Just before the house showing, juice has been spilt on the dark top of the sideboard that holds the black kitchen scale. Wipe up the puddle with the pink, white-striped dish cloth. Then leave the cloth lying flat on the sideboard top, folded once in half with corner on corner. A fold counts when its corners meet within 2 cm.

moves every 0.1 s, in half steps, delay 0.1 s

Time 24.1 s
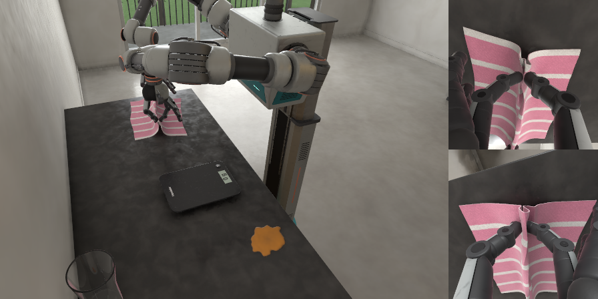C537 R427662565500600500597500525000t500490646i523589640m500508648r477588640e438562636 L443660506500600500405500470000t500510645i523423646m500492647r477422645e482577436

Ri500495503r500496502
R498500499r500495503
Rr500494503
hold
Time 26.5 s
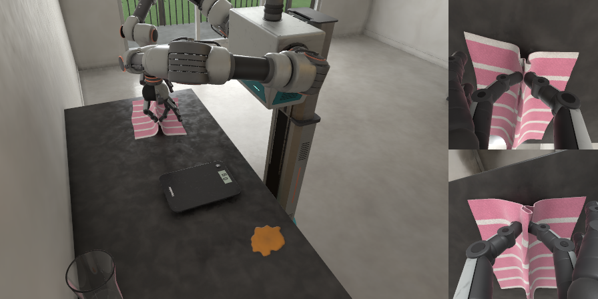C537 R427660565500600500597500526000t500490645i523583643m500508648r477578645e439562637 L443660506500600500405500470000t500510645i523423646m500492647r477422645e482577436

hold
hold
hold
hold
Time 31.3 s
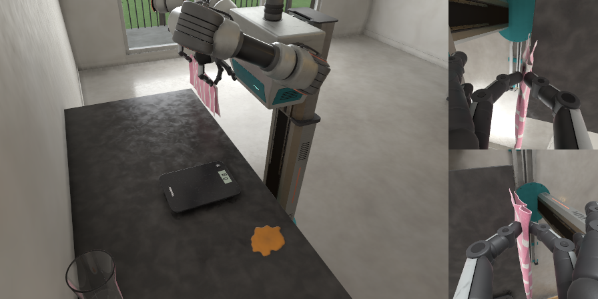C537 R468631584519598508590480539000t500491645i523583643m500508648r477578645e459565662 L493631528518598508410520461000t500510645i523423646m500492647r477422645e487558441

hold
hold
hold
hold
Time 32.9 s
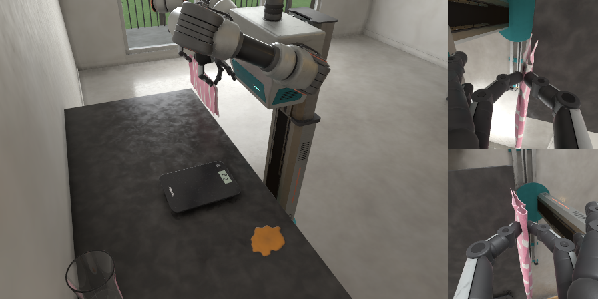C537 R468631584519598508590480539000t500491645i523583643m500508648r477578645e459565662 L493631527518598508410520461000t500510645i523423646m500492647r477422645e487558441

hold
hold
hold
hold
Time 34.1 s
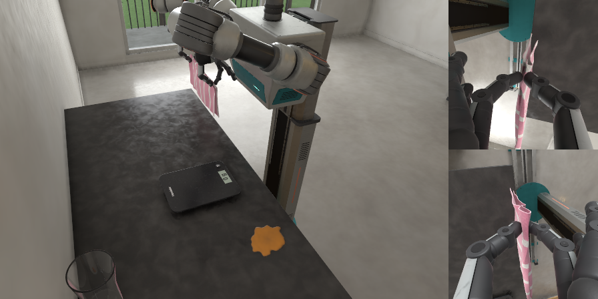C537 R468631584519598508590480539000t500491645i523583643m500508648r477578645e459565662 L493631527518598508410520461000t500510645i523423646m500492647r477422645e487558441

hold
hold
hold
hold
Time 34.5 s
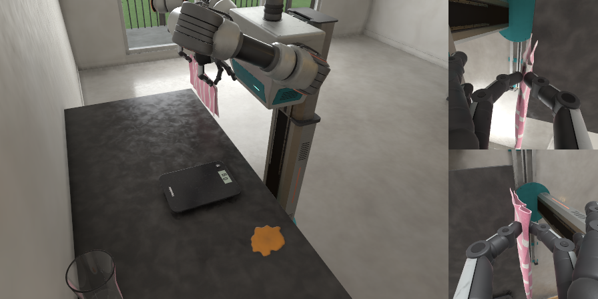C537 R468631584519598508590480539000t500491645i523583643m500508648r477578645e459565662 L493631527518598508410520461000t500510645i523423646m500492647r477422645e487558441

hold
hold
hold
hold
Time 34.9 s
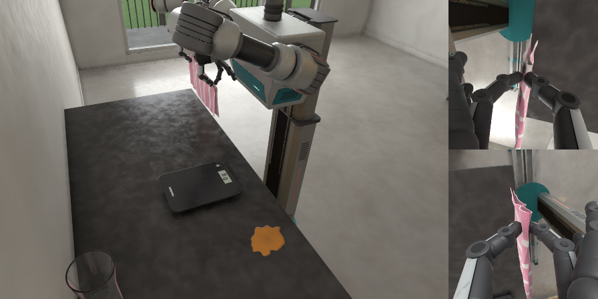C537 R468631584519598508590480539000t500491645i523583643m500508648r477578645e459565662 L493631527518598508410520461000t500510645i523423646m500492647r477422645e487558441

hold
B500502500
B500507500
B500514500
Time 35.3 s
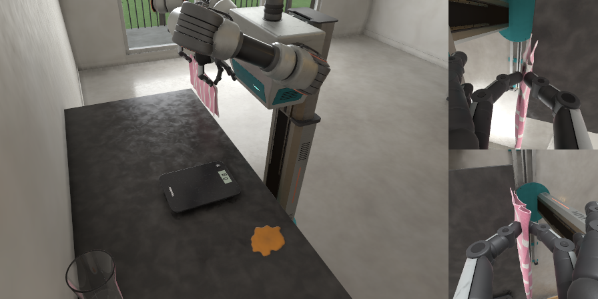C537 R468631584519598508590480539000t500491645i523583643m500508648r477578645e459565662 L493631527519598508410520461000t500510645i523423646m500492647r477422645e487558441

B500520500
B500526500
B500532500
B500538500
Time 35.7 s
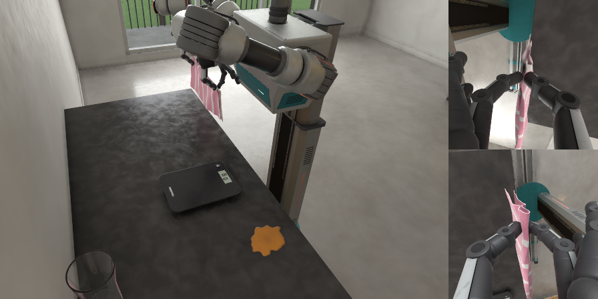C537 R472631575519598508590480539000t500491645i523583643m500508648r477578645e462565654 L497631518519598508410520461000t500510645i523423646m500492647r477422645e490558433

B500544500
B500549500
B500553500
B500557500
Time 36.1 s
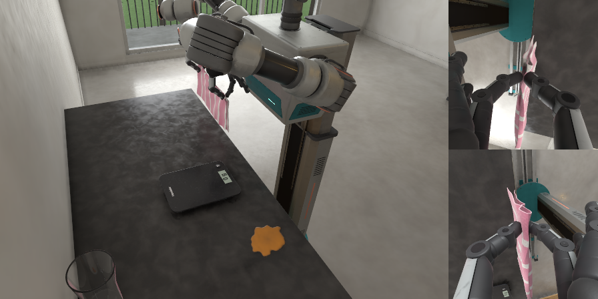C537 R480631556519598508590480539000t500491645i523583643m500508648r477578645e470565637 L505631500519598508410520461000t500510645i523423646m500492647r477422645e498558416

B500560500
B500563500
B500566500
B500569500
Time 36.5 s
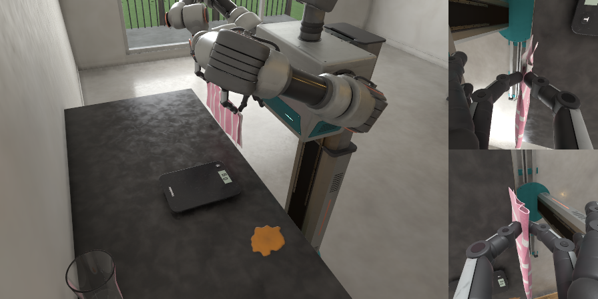C537 R491631532519598508590480539000t500491645i523583643m500508648r477578645e481565613 L516631475519598508410520461000t500510645i523423646m500492647r477422645e508558392

B500571500
B500572500
B500572500
B500571501
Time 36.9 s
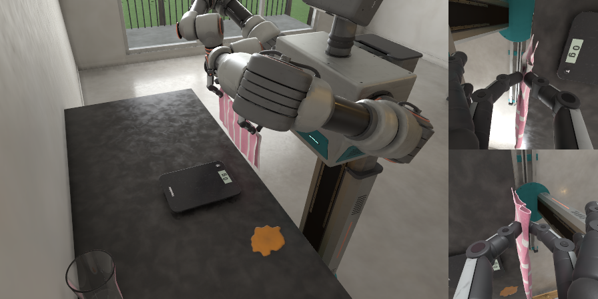C537 R504631502519598508590480539000t500491645i523583643m500508648r477578645e493565584 L529631446518598508410520461000t500510645i523423646m500492647r477422645e521558363

B500571501
B500570500
B500568500
B500565500
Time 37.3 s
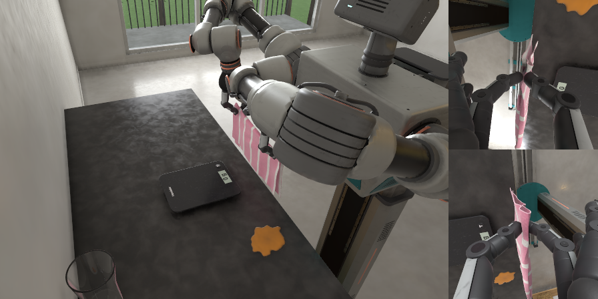C537 R517631473519598508590479539000t500491645i523583643m500508648r477578645e506565555 L542631417518598508410520461000t500510645i523423646m500492647r477422645e534558334

L499500502 B500562500
B500559500
B500555500
B500551500
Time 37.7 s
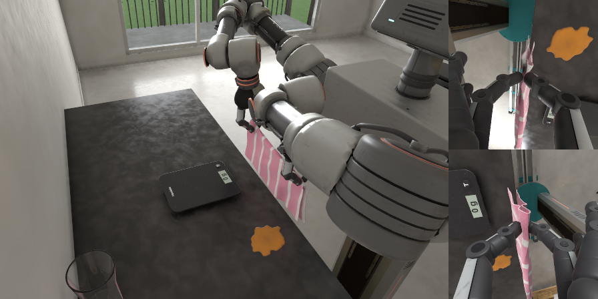C537 R528631449519598508590480539000t500491645i523583643m500508648r477578645e517565530 L553631392518598508410520461000t500510645i523423646m500492647r477422645e545558309

B500546500
B500541500
B500535500
B500529500
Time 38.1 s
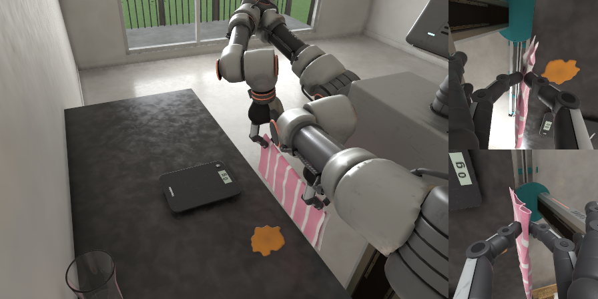C537 R536631430519598508590480539000t500491645i523583643m500508648r477578645e526565511 L561631374518598508410520461000t500510645i523423646m500492647r477422645e553558290

B500523500
B500517500
B500511500
hold
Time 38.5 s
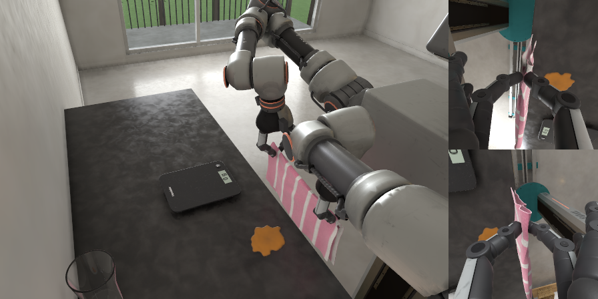C537 R540631422519598508590480539000t500491645i523583643m500508648r477578645e530565501 L565631365518598508410520461000t500510645i523423646m500492647r477422645e558558280

hold
hold
hold
hold
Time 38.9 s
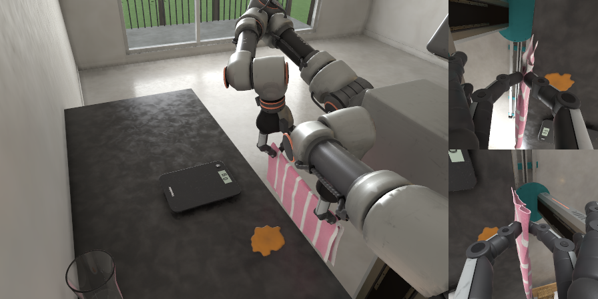C537 R539631422519598508590480539000t500491645i523583643m500508648r477578645e530565500 L564631366519598508410520461000t500510645i523423646m500492647r477422645e558558279

hold
hold
hold
hold
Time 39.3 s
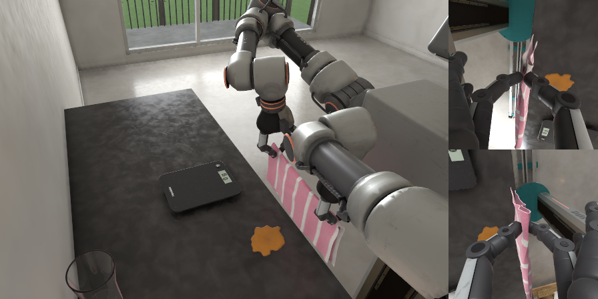C537 R540631422519598508590480539000t500491645i523583643m500508648r477578645e530565500 L565631365518598508410520461000t500510645i523423646m500492647r477422645e558558279

hold
hold
hold
hold
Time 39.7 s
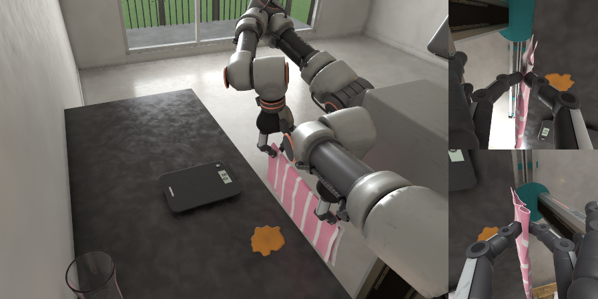C537 R540631422519598508590480539000t500491645i523583643m500508648r477578645e530565500 L565631365518598508410520461000t500510645i523423646m500492647r477422645e558558279

hold
hold
hold
hold
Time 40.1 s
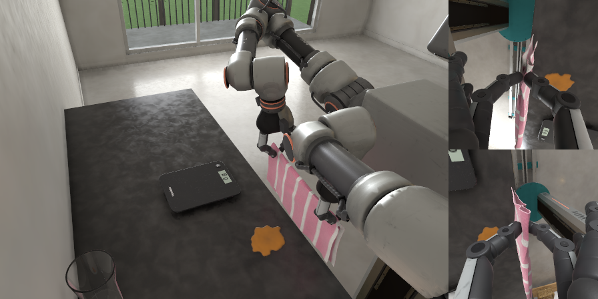C537 R540631422519598508590480539000t500491645i523583643m500508648r477578645e530565500 L565631365518598508410520461000t500510645i523423646m500492647r477422645e558558279

hold
hold
hold
hold
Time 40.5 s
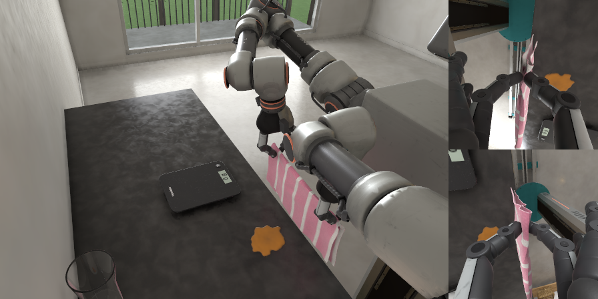C537 R540631422519598508590480539000t500491645i523583643m500508648r477578645e530565500 L565631365518598508410520461000t500510645i523423646m500492647r477422645e558558279

hold
hold
hold
hold
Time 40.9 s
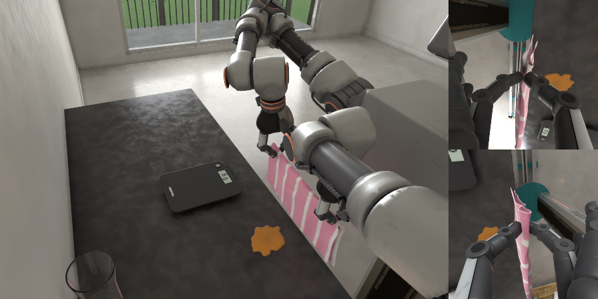C537 R540631422519598508590480539000t500491645i523583643m500508648r477578645e530565500 L565631365518598508410520461000t500510645i523423646m500492647r477422645e558558279

hold
hold
hold
hold
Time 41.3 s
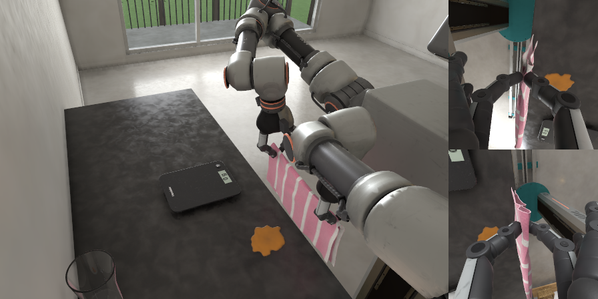C537 R540631422519598508590480539000t500491645i523583643m500508648r477578645e530565500 L565631365518598508410520461000t500510645i523423646m500492647r477422645e558558279

hold
hold
hold
hold
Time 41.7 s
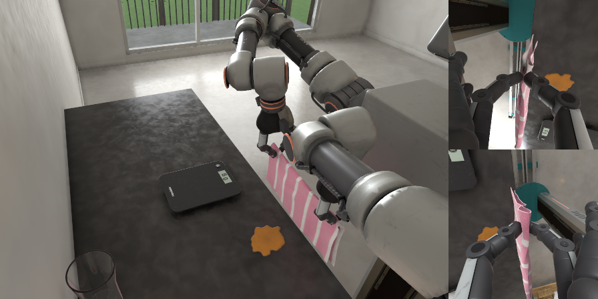C537 R540631422519598508590480539000t500491645i523583643m500508648r477578645e530565500 L565631365518598508410520461000t500510645i523423646m500492647r477422645e558558279

hold
hold
hold
hold
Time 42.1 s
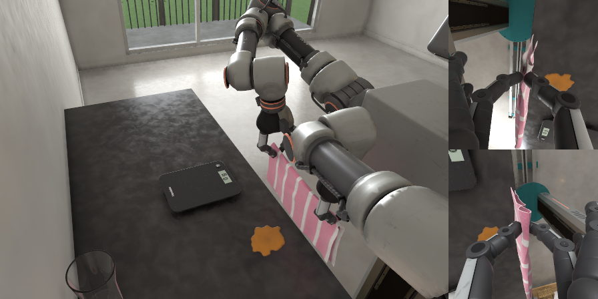C537 R540631422519598508590480539000t500491645i523583643m500508648r477578645e530565500 L565631365518598508410520461000t500510645i523423646m500492647r477422645e558558279

hold
hold
hold
hold
